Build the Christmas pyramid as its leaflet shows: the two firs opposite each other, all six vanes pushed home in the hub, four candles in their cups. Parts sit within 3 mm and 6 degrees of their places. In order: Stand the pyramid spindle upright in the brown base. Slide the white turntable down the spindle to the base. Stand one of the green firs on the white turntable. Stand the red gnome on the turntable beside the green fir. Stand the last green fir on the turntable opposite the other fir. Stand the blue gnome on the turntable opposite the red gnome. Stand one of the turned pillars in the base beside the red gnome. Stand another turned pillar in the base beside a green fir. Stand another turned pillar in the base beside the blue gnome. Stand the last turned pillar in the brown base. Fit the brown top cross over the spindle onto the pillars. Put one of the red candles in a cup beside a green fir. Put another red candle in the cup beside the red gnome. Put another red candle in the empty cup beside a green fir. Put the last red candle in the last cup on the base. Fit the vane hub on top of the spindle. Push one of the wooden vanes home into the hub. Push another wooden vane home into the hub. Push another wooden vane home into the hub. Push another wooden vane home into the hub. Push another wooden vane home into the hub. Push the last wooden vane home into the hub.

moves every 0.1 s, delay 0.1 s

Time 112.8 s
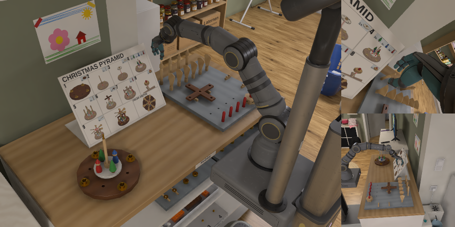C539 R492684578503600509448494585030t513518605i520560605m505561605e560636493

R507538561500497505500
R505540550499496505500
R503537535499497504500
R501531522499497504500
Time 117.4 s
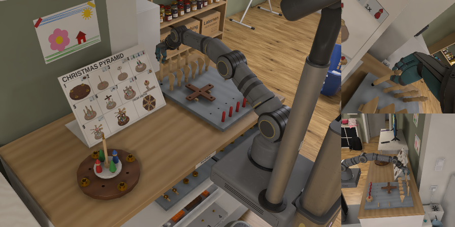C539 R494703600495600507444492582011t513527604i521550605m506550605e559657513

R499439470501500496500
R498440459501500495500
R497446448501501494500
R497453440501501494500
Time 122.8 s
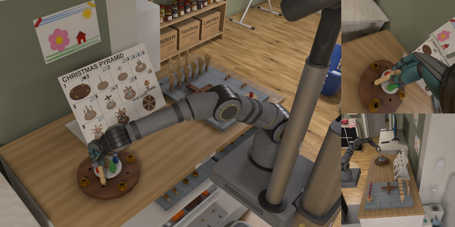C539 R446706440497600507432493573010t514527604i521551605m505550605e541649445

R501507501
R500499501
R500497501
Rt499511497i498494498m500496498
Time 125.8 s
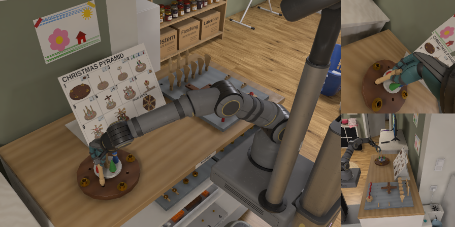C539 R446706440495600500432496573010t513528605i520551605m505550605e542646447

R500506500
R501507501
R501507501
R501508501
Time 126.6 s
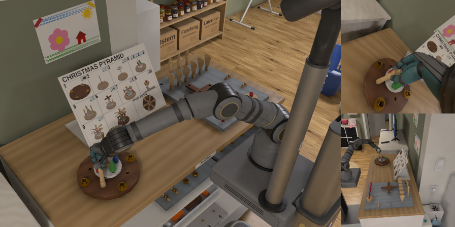C539 R446710440496600500432497573010t513528605i520551605m505550605e542648446

hold
R501499501
hold
Rt500509497i499494498
Rt500504498i500497499m500498499
Rt500499500i500501500m500501500
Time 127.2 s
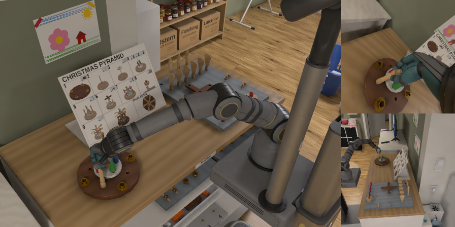C539 R446711440496600500432497573010t513527605i520551605m505550605e541648446

hold
Rt500499500i500502500m500502500
Rt500498500i500503500m500502500
Rt500496500i500504500m500504500
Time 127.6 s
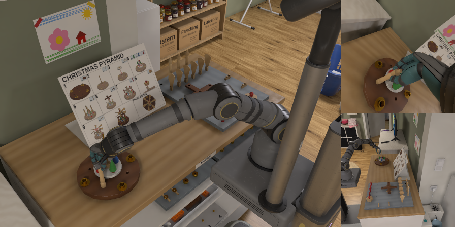C539 R446711440496600500432497573014t512525605i520553606m505552605e541648446

Rt500492500i500508500m500509500
Rm500507500
Rt500496500
hold
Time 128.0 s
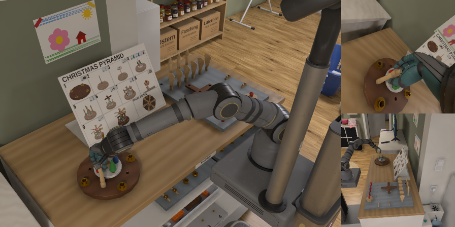C539 R446711440496600500432497573029t512518605i520560606m505559605e541648446

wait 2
R500492501
R500481501
R500465503
R501450505
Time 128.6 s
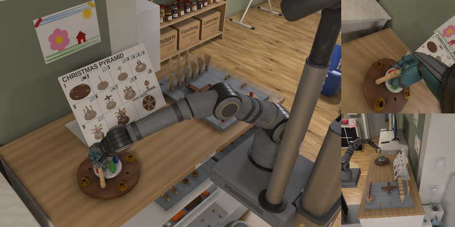C539 R446709440496600500432497573030t512518605i520561606m505560605e542648446

R502441513
R503437524
R505443539
R507452552
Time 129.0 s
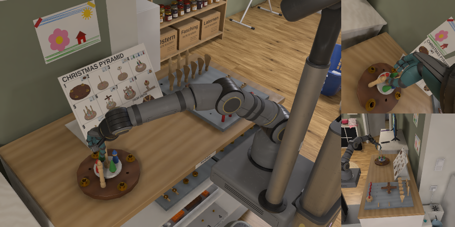C539 R446693443496600500432497573030t512518605i520561606m505560605e544644449

R509466563500501499500
R511476569
R514485572
R516490574
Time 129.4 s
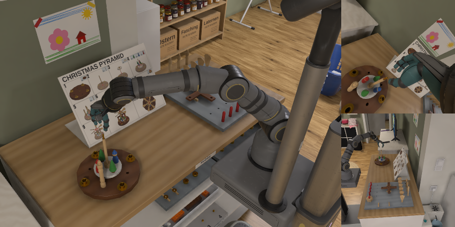C539 R448680460496600500432497574030t512518605i520561606m505560605e548638456

R518494574500501500500
R520496574
R522498573500502499500
R524498572
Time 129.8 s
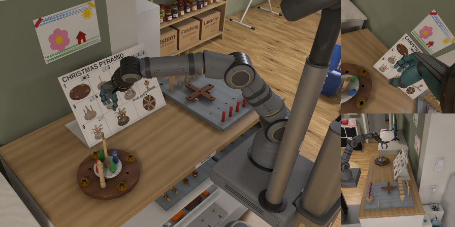C539 R453678482496600500433498574030t512518605i520561606m505560605e554632464

R526499572500502499500
R528500571501502499500
R529501571501502500500
R530501570501502500500
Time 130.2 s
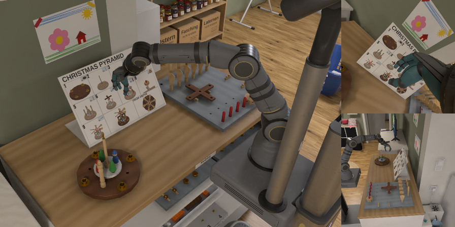C539 R461678504497600500434498575030t512518605i520561606m505560605e559629471

R532502570501503500500
R533502569501503500500
R533502568501503500500
R534503568502503500500
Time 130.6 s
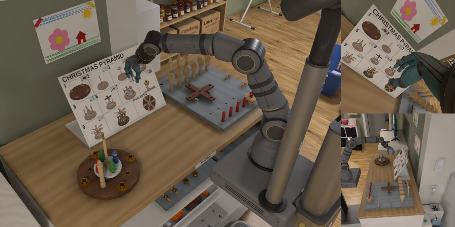C539 R470678526497600501436498577030t512518605i520561606m505560605e563627476

R534504568502504501500
R535504568502504501500
R535504567502504501500
R535505567502504501500
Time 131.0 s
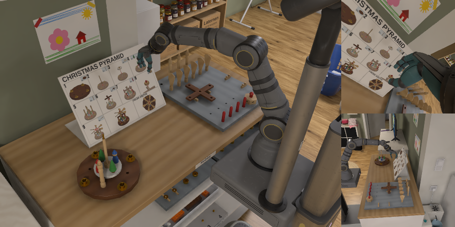C539 R480680546497600503439496579030t512518605i520561606m505560605e565628482

R533505563503504501500
R530506558503504501500
R524504548
R518504537502503501500
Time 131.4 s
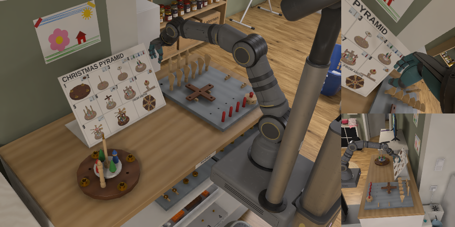C539 R491681566496600505442494581030t512518605i520561606m505560605e566630489

R511503524501502501500
R506501513
hold
hold
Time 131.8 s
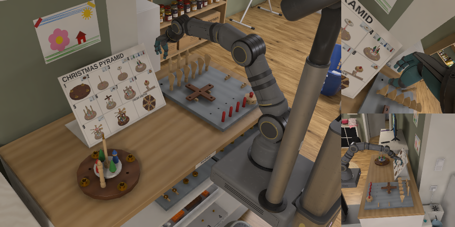C539 R495682575496600507444492583030t512518605i520561606m505560605e566632494

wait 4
R500500499
hold
hold
hold
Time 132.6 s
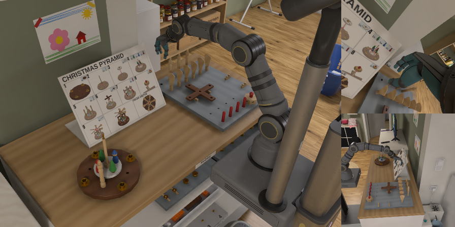C539 R495682576495600507445492583030t512518605i520561606m505560605e566632494

hold
B500494500
B500481500
B500465500
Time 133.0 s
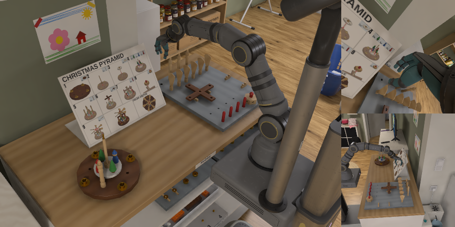C539 R496682576496600507444492583030t512518605i520561606m505560605e566632494

R504500504 B500452500
B500446500
B500448500
B500458500
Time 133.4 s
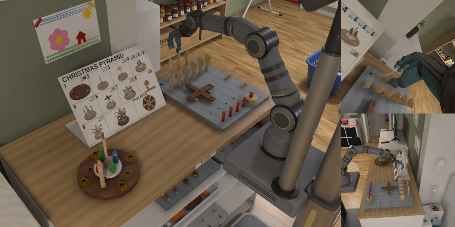C539 R511682591495600507445492583030t512518605i520561606m505560605e579632506

B500472500
hold
hold
hold
